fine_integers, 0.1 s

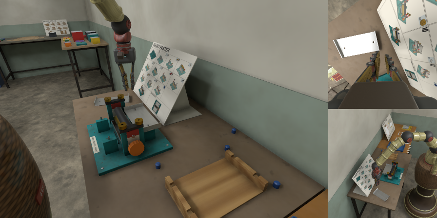R 527 476 96, 0 -1 -100, 94 -35 1, 16. Base. Camera 388 -384 433, 30 82 -49, 93 -36 -3
52660,47605,9568,25729,17912,-3,1590,0,0,0

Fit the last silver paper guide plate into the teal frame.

52556,50893,8148,24824,19250,94,1593,0,-1,-1
